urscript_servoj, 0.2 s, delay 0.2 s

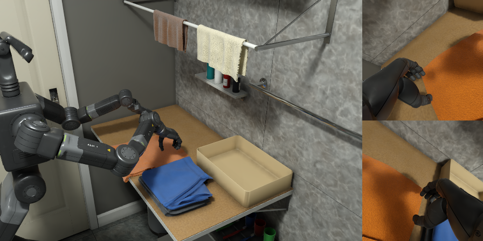R joints 61 18 -64 73 34 -67 54, 617 -67 889, 0 11 -99, 100 -2 0, 51, tips 15 14 124, 21 80 125, 4 80 125, -13 80 122, -27 82 109. L joints 44 14 -27 76 18 -75 22, 621 162 889, 0 -4 -100, -100 2 -1, 50, tips 15 -14 125, 21 -79 126, 4 -80 126, -12 -80 121, -28 -82 109. Torso joints 331. Base. Camera -88 -1362 1806, 46 76 -46, 85 -52 -1
servoj([1.0699, 0.3196, -1.1179, 1.2725, 0.5878, -1.1654, 0.9369]) # right
rq_move(120) # right
set_thumb([0.015, 0.014, 0.124]) # right
set_index([0.021, 0.080, 0.125]) # right
set_middle([0.004, 0.080, 0.125]) # right
set_ring([-0.013, 0.080, 0.122]) # right
set_little([-0.027, 0.082, 0.109]) # right
servoj([0.7765, 0.2371, -0.4671, 1.3282, 0.3106, -1.3137, 0.3845]) # left
rq_move(122) # left
set_thumb([0.015, -0.014, 0.125]) # left
set_index([0.021, -0.079, 0.126]) # left
set_middle([0.004, -0.080, 0.126]) # left
set_ring([-0.012, -0.080, 0.121]) # left
set_little([-0.028, -0.082, 0.109]) # left
set_torso([0.331])
set_base([0.000, 0.000, 0.0000])

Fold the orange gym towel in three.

servoj([1.0672, 0.3320, -1.1183, 1.3084, 0.5804, -1.1820, 0.9518]) # right
rq_move(119) # right
set_little([-0.027, 0.082, 0.110]) # right
servoj([0.7651, 0.2445, -0.4659, 1.3643, 0.3084, -1.3304, 0.3924]) # left
rq_move(120) # left
set_index([0.021, -0.080, 0.126]) # left
set_base([0.061, 0.001, 0.0004])
